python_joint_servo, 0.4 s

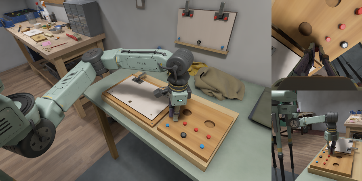R joints -9 97 80 102 -99 -98 -33, 591 -336 79, 0 1 -100, -87 -48 0, 12. Torso joints 619. Base. Camera 147 -447 571, 66 43 -62, 47 -87 -10
arm.servo_j([-0.152, 1.700, 1.402, 1.776, -1.736, -1.717, -0.582])
arm.gripper.move(0.012)
torso.move(0.619)
base.move(0.000, 0.000, 0.000)

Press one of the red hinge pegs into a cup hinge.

arm.servo_j([-0.157, 1.743, 1.358, 1.748, -1.783, -1.755, -0.565])
arm.gripper.move(0.006)
